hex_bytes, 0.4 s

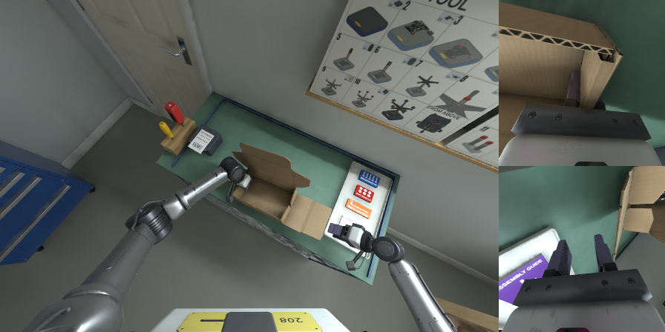R 336 751 17, -61 72 34, -63 -69 35, 41. L -24 826 220, 26 95 -15, -83 30 46, 9. Base. Head 0 69. Camera 852, 0 93 36, 100 0 0

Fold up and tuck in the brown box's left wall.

7FF88A900800800800896800800800800800800FFF800800800800800
